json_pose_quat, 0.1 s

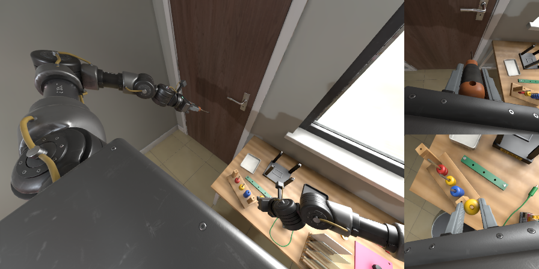R 417 -102 153, 35 24 -90, 57 -82 0, 29. L 552 415 383, 70 -25 -67, -34 -94 0, 32. Base. Camera 111 44 870, 50 36 -79, 59 -81 0
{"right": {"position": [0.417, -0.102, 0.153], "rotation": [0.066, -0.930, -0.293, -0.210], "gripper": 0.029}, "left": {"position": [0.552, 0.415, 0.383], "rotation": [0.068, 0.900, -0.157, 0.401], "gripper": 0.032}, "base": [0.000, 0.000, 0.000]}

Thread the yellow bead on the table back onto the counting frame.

{"right": {"position": [0.435, -0.053, 0.160], "rotation": [0.087, -0.894, -0.392, -0.199], "gripper": 0.024}, "left": {"gripper": 0.000}}
